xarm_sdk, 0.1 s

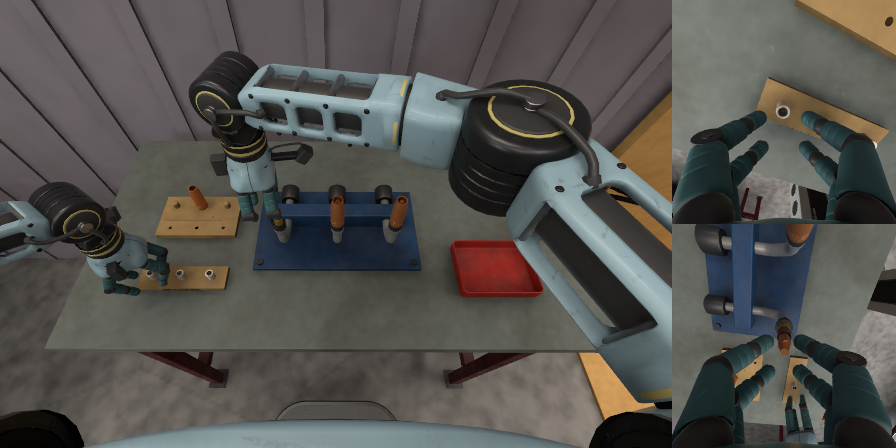R 454 128 183, -1 0 -100, -99 -15 1, 19, tips 19 -18 131, 19 18 131, -19 17 131, -19 -18 131. L 378 371 50, 0 0 -100, 39 -92 0, 34, tips 19 25 131, 19 -25 131, -19 -25 131, -19 25 131. Base. Head 0 57. Camera 124 3 632, 55 0 -84, 0 -100 0
right.set_servo_cartesian([454.3, 127.8, 183.1, 179.6, 0.0, -81.6])
right.set_gripper_position(144)
right.move_thumb(18.9, -17.6, 130.7)
right.move_index(18.6, 17.5, 131.3)
right.move_middle(-18.6, 17.4, 131.1)
right.move_ring(-18.6, -17.8, 131.1)
left.set_servo_cartesian([377.9, 371.4, 49.6, -179.9, -0.1, 22.6])
left.set_gripper_position(258)
left.move_thumb(18.6, 24.8, 130.7)
left.move_index(18.6, -25.4, 130.9)
left.move_middle(-18.6, -25.1, 131.3)
left.move_ring(-18.6, 24.8, 131.2)
base.move(0.0, 0.0, 0.0)
head.move(0.2, 56.7)

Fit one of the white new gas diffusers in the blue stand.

right.set_servo_cartesian([466.6, 125.5, 182.9, 179.9, 0.0, -121.1])
right.set_gripper_position(139)
right.move_thumb(18.9, -17.2, 131.5)
right.move_index(18.6, 17.4, 131.3)
right.move_middle(-18.6, 17.5, 131.5)
right.move_ring(-18.6, -17.9, 130.7)
left.set_servo_cartesian([377.8, 371.4, 49.7, -180.0, -0.1, 22.6])
left.set_gripper_position(257)
left.move_thumb(18.6, 24.6, 130.7)
left.move_index(18.6, -25.7, 130.8)
left.move_middle(-18.6, -24.8, 130.9)
left.move_ring(-18.6, 24.5, 131.2)
base.move(0.0, 0.1, 0.0)
